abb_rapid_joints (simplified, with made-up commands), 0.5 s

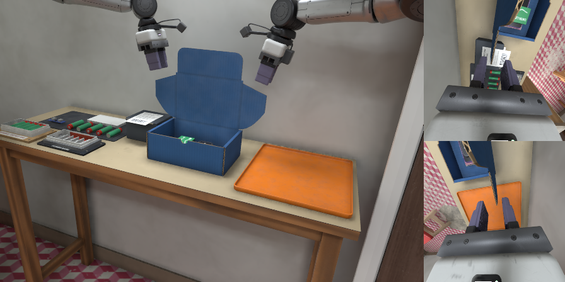R joints 51 42 -79 105 66 -69 -29, 447 -142 1071, 0 26 -96, 100 0 0, 30. L joints 48 48 -74 106 68 -69 -36, 446 196 1070, 0 -26 -97, -100 0 0, 30. Torso joints 622. Base. Camera -431 -326 1228, 87 33 -37, 37 -93 5
T_ROB_R: MoveAbsJ [51.1,41.8,-79.0,105.3,65.8,-69.1,-28.8], v10, fine, tool0;
T_ROB_R: g_MoveTo 30.1;
T_ROB_L: MoveAbsJ [47.6,47.9,-74.3,105.9,67.9,-69.2,-35.9], v10, fine, tool0;
T_ROB_L: g_MoveTo 29.7;
Set_torso [621.6];
Set_base [0.0,0.0,0.0];

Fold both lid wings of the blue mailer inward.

T_ROB_R: MoveAbsJ [48.4,38.3,-80.5,99.8,62.5,-66.0,-29.9], v100, fine, tool0;
T_ROB_R: g_MoveTo 0.1;
T_ROB_L: MoveAbsJ [44.9,44.5,-75.6,100.3,65.3,-65.9,-37.5], v100, fine, tool0;
T_ROB_L: g_MoveTo 0.0;
